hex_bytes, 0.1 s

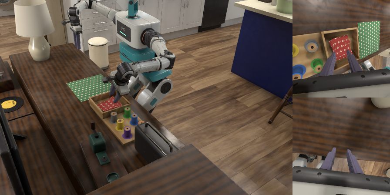R -493 807 1890, 0 100 -1, -53 0 85, 40. L -153 803 1206, -28 87 42, -48 -50 72, 40. Base. Camera 1659, 2 55 83, 100 -3 0

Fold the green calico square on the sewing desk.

7FF7F3800800800800B0980880A802800800800AFA800800800
